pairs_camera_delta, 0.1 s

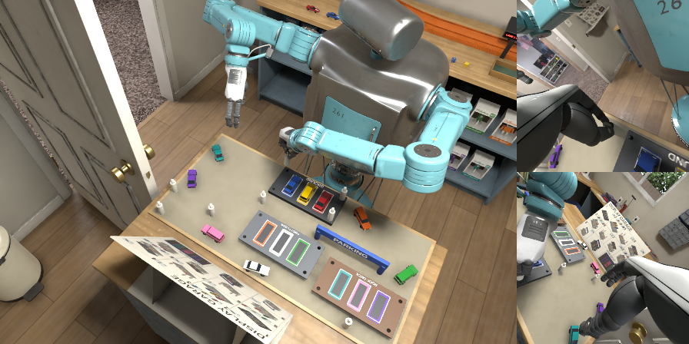R -60 -176 1120, -2 59 81, -21 79 -58, 80, tips 15 0 124, 21 94 125, 4 94 125. L 95 -59 1202, -4 57 82, 47 74 -49, 0, tips 15 -37 124, 16 -58 124, 7 -44 66. Base. Camera 1910, 2 -59 -81

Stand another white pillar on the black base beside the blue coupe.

R: position x=+0 y=+0 z=+0 grip=+1 thumb thumb_x=+0 thumb_y=+0 thumb_z=+0 index index_x=+0 index_y=+0 index_z=+0 middle middle_x=+0 middle_y=+0 middle_z=+0 | L: position x=+3 y=+5 z=+9 rotation rx=+0.4 ry=+0.5 rz=+0.3 thumb thumb_x=+0 thumb_y=-3 thumb_z=-1 index index_x=+1 index_y=+3 index_z=-1 middle middle_x=+0 middle_y=+0 middle_z=+0 | base forward=+0 left=+0 turn_left=+0.0
